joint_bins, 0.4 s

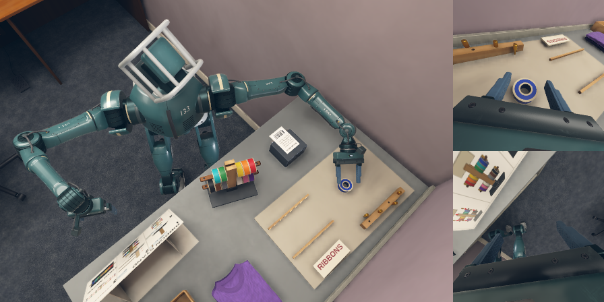R joints 126 61 -110 101 -71 98 -141, 433 -318 162, 0 0 -100, 0 -100 0, 110. L joints 125 100 -127 69 -43 43 -63, 458 676 68, 87 -12 -48, -14 -99 -1, 69. Torso joints 351. Base. Camera 765 116 1274, -41 6 -91, 18 98 -1

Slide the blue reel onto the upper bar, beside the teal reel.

128 128 128 128 128 128 128 255 129 127 116 127 141 122 116 160 128 128 128 128
